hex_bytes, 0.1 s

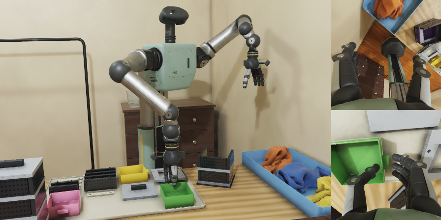R 17 544 1296, 0 100 1, -18 0 98, 29, tips 0 -24 145, 23 22 147, 0 22 147, -23 22 147. L 475 161 1694, 0 100 0, -72 0 -69, 126, tips 0 76 145, 23 -74 147, 0 -74 147, -23 -74 147. Base. Camera 607, -1 17 99, 100 3 0

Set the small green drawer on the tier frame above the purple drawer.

800805837800800800C63800800800800800800800800800800800800800800800800800800000800800800800800800800800800800800800800800800
